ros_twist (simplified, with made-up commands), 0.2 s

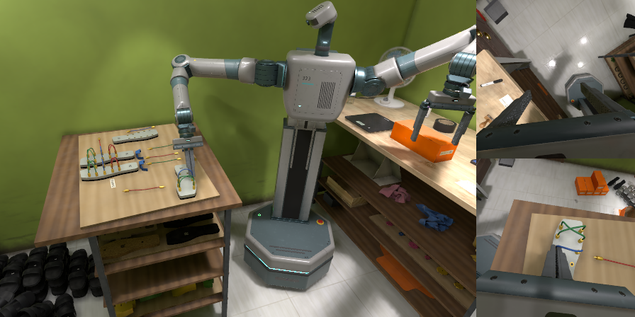R 399 -520 62, 45 23 -87, 45 -89 0, 3. L 470 383 370, 0 0 -100, 0 -100 0, 128. Base. Camera 1527 -204 833, -86 -9 -51, -12 99 4

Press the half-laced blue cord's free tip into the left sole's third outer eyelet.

right_twist: {linear: {x: 0.000, y: 0.003, z: 0.011}, angular: {x: 0.00, y: 0.00, z: 0.00}}
right_gripper: {position: 0.000}
left_twist: {linear: {x: -0.001, y: 0.002, z: 0.000}, angular: {x: 0.00, y: 0.00, z: 0.00}}
left_gripper: {position: 0.128}
cmd_vel: {linear: {x: 0.000, y: 0.000}, angular: {z: 0.00}}
